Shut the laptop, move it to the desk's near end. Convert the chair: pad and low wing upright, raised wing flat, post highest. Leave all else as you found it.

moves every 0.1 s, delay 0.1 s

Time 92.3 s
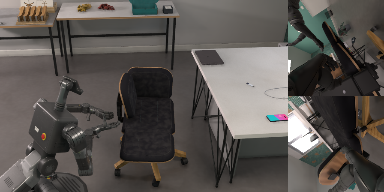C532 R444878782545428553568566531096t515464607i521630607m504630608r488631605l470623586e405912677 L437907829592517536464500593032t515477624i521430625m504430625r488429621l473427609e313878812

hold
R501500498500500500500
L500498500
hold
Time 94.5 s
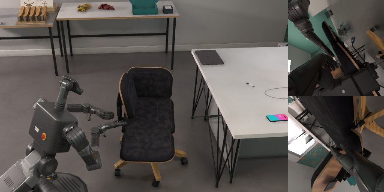C532 R454883793547428551564568536049t569588587i534646593m505657597r477648593l451622584e417907685 L438907829592517536464500593032t515477624i521430625m504430625r488429621l473427609e314878812

R521501515e516489517 L528498498
R521501515e520486517 L523498498
R520501515e518486517 L517498498
R519500514e514488516 L515498497
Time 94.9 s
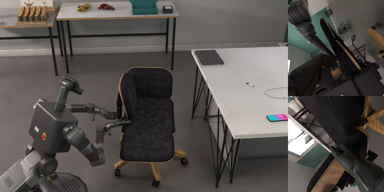C532 R463884799547428551564568537049t569587587i534646593m505657597r477648593l451622584e423903691 L447907829592517536464500593032t515477624i521430625m504430625r488429621l473427609e322879812

R517500512e513488515 L512497497497500500500
R514498510e515487513 L510496494494500501500
R509493506e512490508 L506493489488500501500
R504489501 L502491484484500501500t499497500
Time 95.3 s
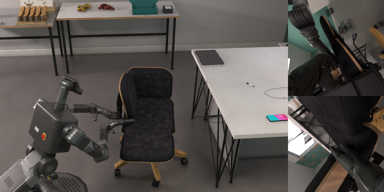C532 R469885805547428551564568537049t569587587i534646593m505657597r477648593l451622584e429898697 L452907828592519535464503593035t515479624i521430625m504430625r488429621l473427609e327879812

R501489499l500502497 L500488481480500500500t499494500
L499486481480501500500t499490499
L499482482480501500500t499487499
Rr498497504l499501498 L499480485480501501500t498486498
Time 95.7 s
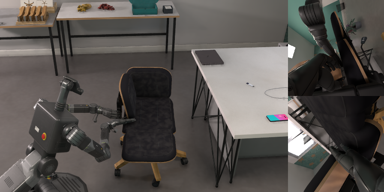C532 R471883805548430553563569535049t569587587i534646593m505657597r479650590l451623583e430898696 L452905823591528530463525590040t516485625i521430625m504430625r488429621l473427609e327879812

Rr497496505l499501497 L499478486479500501500t498484498
L499477488480500500500t496484497
Rr496495506 L499476490480500500500t496484497
Rl499501496 L499475494480500500500t495485497
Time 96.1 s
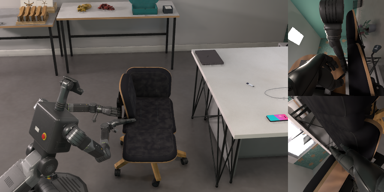C532 R471883805547430553563569534049t569587587i534646593m505657597r479650591l451623582e431898696 L452899818591536521462547580036t518480625i521429625m504430625r488429621l473427609e325878813

L500474497480500500500t494487497
Rr496496505l500502496 L500476499482500500500t493488497
Rl500502495 L500482499488500500500
Rr496495506l500503494 L500490499t493490497
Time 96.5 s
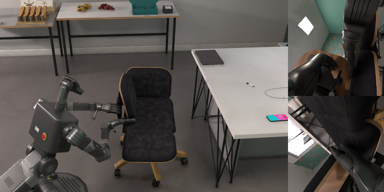C532 R471883805547430553563569534049t569587587i534646593m505657597r477649592l450623582e430898696 L452891817591541511462566565031t517475624i521429625m504430625r488429621l473427609e325877814

Rr497494507l500503494 Lt494490498
Rr497494508l500503493 Lt494490498
Rl500503494 Lt494490498
R496489500504500498500l500502496 L499492501t493496498i500494500m500494500r500495500l500494500
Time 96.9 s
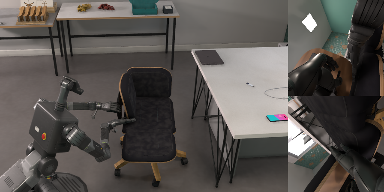C532 R471883805547430553564569535049t569587587i534646593m505657597r476648592l450625580e430898696 L452890817590542509462569561031t516476624i521429625m504430625r488429621l473427609e324876814

R494481498507500495500r498494508l500499501 L497486506502500500500t493504499i500489500m500488500r500489500l500491500
R493472497509500493500r499493508l501498503 L495479511t492512499i500484500m500484500r500485500l500484500
R494464497508500493500r501492510 L492476514503500500500t491518499i500483500m500483500r500483500l500487499
R497459497506500496500 L491477514t490522498i500485500m500484500r500485500l500489497
